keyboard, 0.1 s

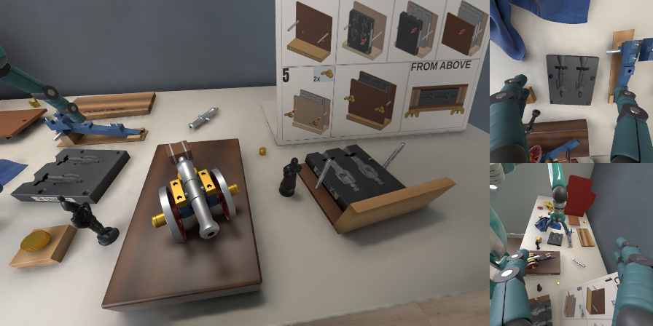R 79 -152 246, -89 45 7, -5 -24 97, 126, tips 0 -75 145, 12 74 147, -12 74 147. L -289 151 191, 2 100 -1, 5 1 100, 126, tips 0 75 145, 12 -74 147, -12 -74 147. Base. Head 20 45. Camera 224, 0 71 71, 100 0 0

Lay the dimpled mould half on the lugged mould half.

L> a2 f7 x3 thumb 0 -3 0 index 0 2 0 middle 0 3 0
